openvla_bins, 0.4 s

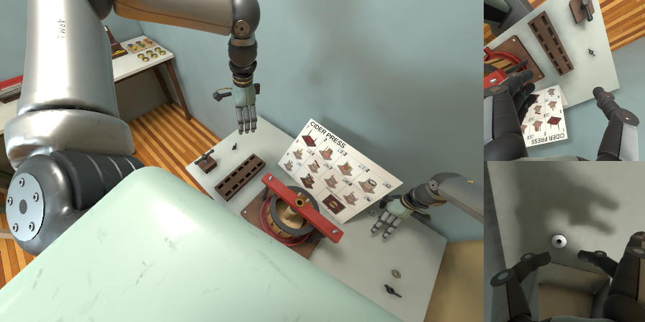R 628 236 734, 0 53 85, -50 73 -46, 39, tips 0 -29 129, 23 100 131, 0 27 130, -23 102 129. L 6 -160 607, 1 53 85, -22 -83 52, 95, tips 0 57 145, 23 -56 147, 0 -56 147, -23 -56 147. Base. Camera 801, 0 -53 -85

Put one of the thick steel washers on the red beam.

126 133 143 128 128 128 81 128 128 128 128 128 128 128 128 128 128 128 129 128 128 128 128 128 128 193 128 128 128 128 128 128 128 128 128 128 128 128 128 128 128
